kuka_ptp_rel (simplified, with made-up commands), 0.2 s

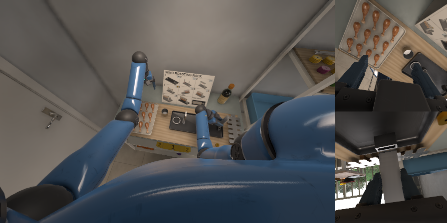R joints 19 1 86 -56 -94 96, 342 -498 119, -35 -75 -56, 91 -42 0, 39. L joints -21 48 66 0 -114 21, 638 -3 316, 0 0 -100, 0 -100 0, 94. Torso joints 845. Base. Head -14 60. Camera 94 -17 904, 49 -12 -87, -24 -97 0

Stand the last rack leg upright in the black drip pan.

R: PTP_REL {A1 0.12, A2 -0.28, A3 0.02, A4 -0.47, A5 0.46, A6 -0.11}
R: GRIP(0.0)
L: PTP_REL {A1 -0.02, A2 -0.05, A3 0.13, A4 -0.01, A5 -0.07, A6 0.01}
